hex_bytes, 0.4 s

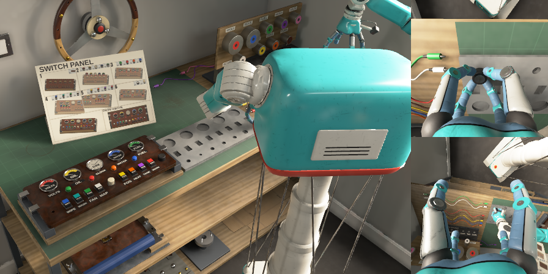R 536 708 1440, 0 100 0, -100 0 -9, 126, tips 0 -73 123, 72 0 123, 0 72 123, -72 0 123. L 274 1068 1481, -1 100 0, -7 0 -100, 21, tips 0 18 122, 17 0 123, 0 -17 122, -17 0 123. Base. Camera 1111, 4 62 79, 100 -6 0

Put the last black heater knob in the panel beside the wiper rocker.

7FC7FF80180080080000080080080080080080080080080080080080067E96F609800800800F328007EB7F67E28007F18008157F181E8007F1800800800
